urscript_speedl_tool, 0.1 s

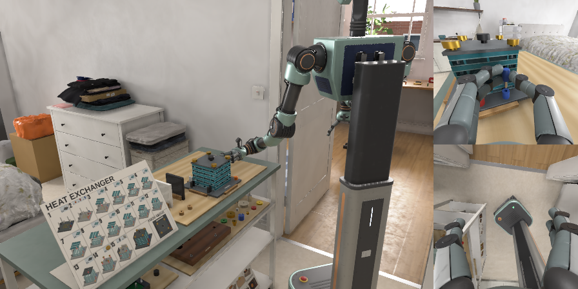R 704 632 1871, 0 100 -1, 90 0 -43, 126, tips 0 -80 143, 12 78 144, -12 79 144. L 4 657 1624, -81 7 -58, -58 4 81, 9, tips 0 14 146, 12 -12 147, -12 -12 147. Base. Camera 759, -1 33 94, 100 3 0

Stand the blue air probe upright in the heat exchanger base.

speedl(in_tool([0.000, 0.000, 0.000, 0.00, 0.00, 0.00]), a=5) # right
rq_move(0) # right
set_thumb([0.000, 0.000, 0.000]) # right
set_index([0.000, 0.000, 0.000]) # right
set_middle([0.000, 0.000, 0.000]) # right
speedl(in_tool([-0.020, 0.002, 0.044, -0.03, 0.05, 0.03]), a=5) # left
rq_move(255) # left
set_thumb([0.000, 0.000, 0.000]) # left
set_index([0.000, 0.000, 0.000]) # left
set_middle([0.000, 0.000, 0.000]) # left
set_base([0.000, 0.000, 0.00])
